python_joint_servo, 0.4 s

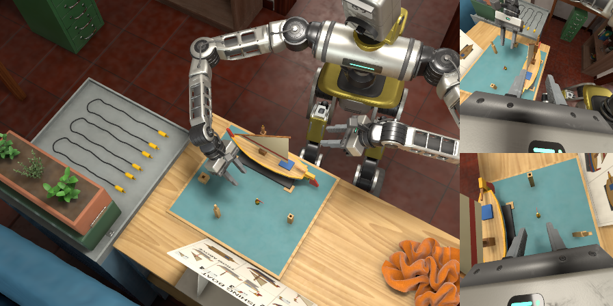R joints 66 68 -73 92 -68 67 -63, 467 -282 154, 12 56 -82, 98 -21 -1, 40. L joints 83 41 -71 123 -73 52 -16, 336 -36 332, -6 -81 -58, -100 7 0, 40. Torso joints 427. Base. Camera 1104 57 1681, -41 -23 -88, -35 93 -8
right.servo_j([1.158, 1.187, -1.282, 1.598, -1.184, 1.163, -1.097])
right.gripper.move(0.040)
left.servo_j([1.444, 0.724, -1.238, 2.145, -1.277, 0.904, -0.285])
left.gripper.move(0.040)
torso.move(0.427)
base.move(0.000, 0.000, 0.000)

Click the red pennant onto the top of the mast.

right.servo_j([1.073, 1.077, -1.321, 1.550, -1.255, 1.033, -1.088])
